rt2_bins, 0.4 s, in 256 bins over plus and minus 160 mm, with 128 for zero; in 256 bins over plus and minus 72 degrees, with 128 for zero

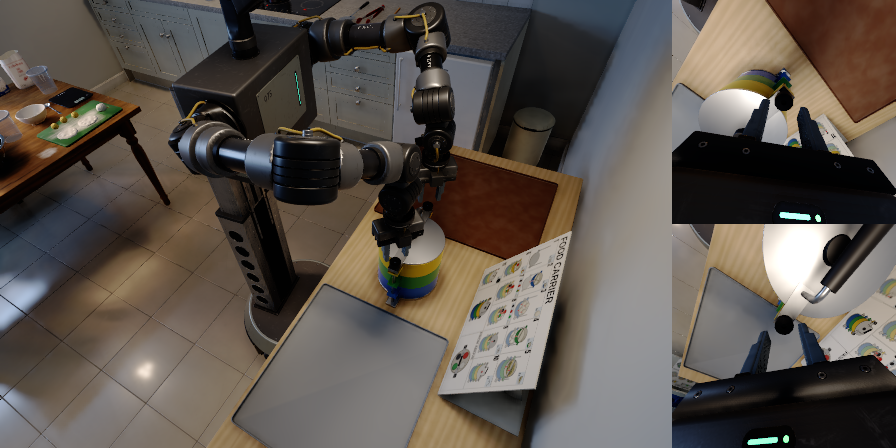R 509 -192 242, 0 0 -100, 77 64 0, 40. L 536 30 242, -1 0 -100, 89 46 -1, 40. Base. Camera 655 -761 1013, -31 59 -75, 91 40 -7

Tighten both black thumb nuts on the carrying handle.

0 128 128 107 128 128 128 163 128 128 106 128 128 128 163 128 128 128
